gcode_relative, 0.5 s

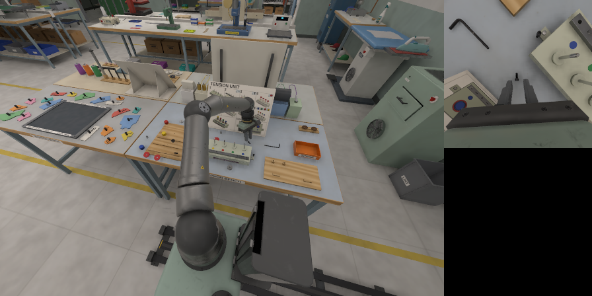R -43 -613 38, -18 16 -97, 61 79 2, 23. Base. Camera -48 75 737, 16 -62 -77, -97 -25 0

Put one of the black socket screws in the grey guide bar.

G91 G1 X-4.5 Y2.2 Z-21.4 A0.1 B1.3 C-2.8 S23.4
